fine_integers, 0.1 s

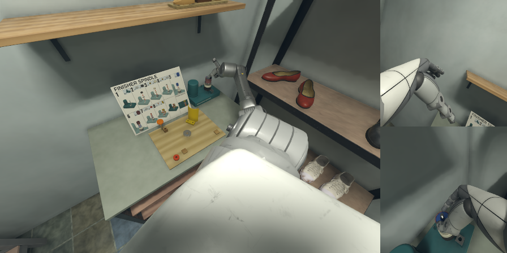R 530 -860 163, 70 6 -71, 5 -100 -3, 16, tips 15 28 133, 17 73 135, 7 48 73, -11 45 65. L 505 106 561, 48 -77 -43, -88 -42 -23, 104, tips 9 10 133, 25 -112 135, 6 -113 135, -11 -113 131. Base. Head -53 50. Camera 100 -63 673, 38 -51 -77, -80 -60 0
53001,-85998,16317,-28584,-551,-11778,1625,1491,2790,13329,1689,7294,13485,682,4777,7252,-1058,4482,6524,50505,10588,56134,19046,-13970,13897,10370,877,989,13310,2492,-11246,13484,647,-11254,13532,-1140,-11326,13128,0,0,0,-9212,8800

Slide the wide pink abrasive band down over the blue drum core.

52965,-85987,16766,-28592,-549,-11774,3427,1278,1567,13394,1583,8539,13555,686,4833,7786,-1064,4365,7071,50491,10621,56145,19032,-13963,13918,10370,878,986,13311,2493,-11248,13484,647,-11251,13532,-1141,-11326,13128,12,-10,-1,-9205,8796
